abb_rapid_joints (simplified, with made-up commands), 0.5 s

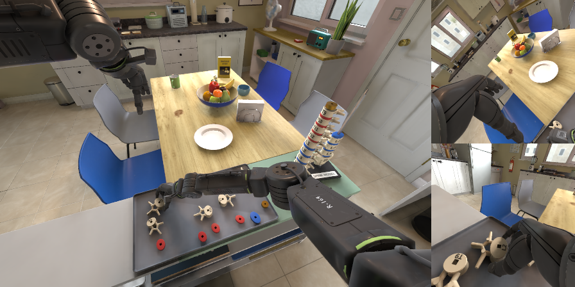R joints 62 7 -103 70 52 -20 65, 484 158 27, -26 47 -85, 87 49 0, 35, tips 13 7 105, 13 72 105, 5 37 62, -8 34 56, -18 33 49. L joints 132 35 -115 101 90 -67 65, 556 121 434, 0 0 -100, -100 0 0, 81, tips 13 10 103, 18 -89 104, 3 -90 105, -11 -90 102, -24 -88 86. Torso joints 739. Base. Head -8 44. Camera 136 -10 663, 71 -10 -70, -14 -99 0
T_ROB_R: MoveAbsJ [61.6,7.3,-102.8,70.4,52.3,-19.8,64.7], v10, fine, tool0;
T_ROB_R: g_MoveTo 35.2;
T_ROB_R: Set_thumb [12.7,6.6,104.7];
T_ROB_R: Set_index [12.7,71.9,105.3];
T_ROB_R: Set_middle [5.5,36.8,62.4];
T_ROB_R: Set_ring [-8.4,33.8,55.6];
T_ROB_R: Set_little [-17.9,32.7,49.4];
T_ROB_L: MoveAbsJ [132.2,34.9,-115.3,101.0,89.9,-67.3,65.2], v10, fine, tool0;
T_ROB_L: g_MoveTo 80.6;
T_ROB_L: Set_thumb [12.6,10.4,103.3];
T_ROB_L: Set_index [17.7,-89.1,104.2];
T_ROB_L: Set_middle [3.4,-89.6,105.2];
T_ROB_L: Set_ring [-10.5,-90.1,102.1];
T_ROB_L: Set_little [-23.7,-87.9,85.7];
Set_torso [738.9];
Set_base [0.0,0.0,0.0];
Set_head [-8.0,44.0];

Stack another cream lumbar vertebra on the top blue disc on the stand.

T_ROB_R: MoveAbsJ [68.9,7.0,-107.5,72.7,65.7,-20.7,56.6], v60, fine, tool0;
T_ROB_R: g_MoveTo 35.3;
T_ROB_R: Set_thumb [12.8,6.4,104.7];
T_ROB_R: Set_index [12.0,72.5,105.3];
T_ROB_R: Set_middle [5.5,36.8,62.5];
T_ROB_R: Set_ring [-8.5,33.9,55.5];
T_ROB_R: Set_little [-18.1,32.7,50.2];
Set_base [0.0,-0.1,0.0];
Set_head [-8.1,43.9];
